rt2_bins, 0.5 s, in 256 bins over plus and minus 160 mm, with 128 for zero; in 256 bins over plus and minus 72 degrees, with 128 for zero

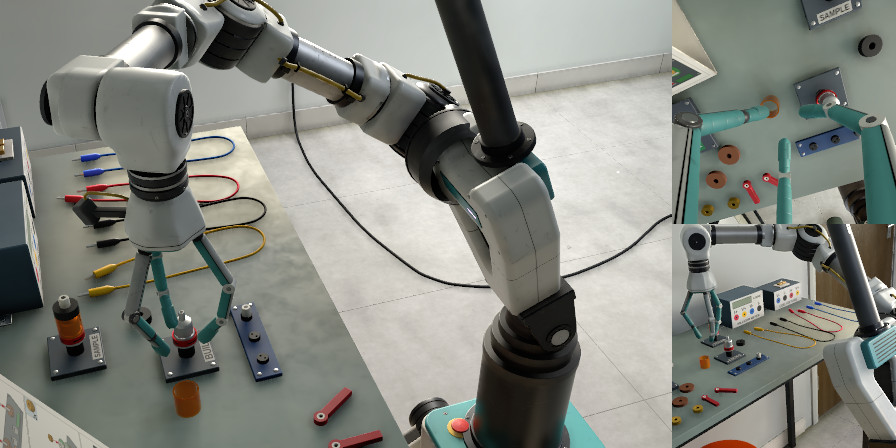R 599 134 100, 0 0 -100, -78 -63 0, 40, tips 0 -26 199, 23 13 200, -23 14 199. Camera 668 879 766, -27 -77 -57, -94 33 0

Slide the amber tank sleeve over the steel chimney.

0 130 140 96 128 129 146 196 128 128 128 128 128 128 128 128 128
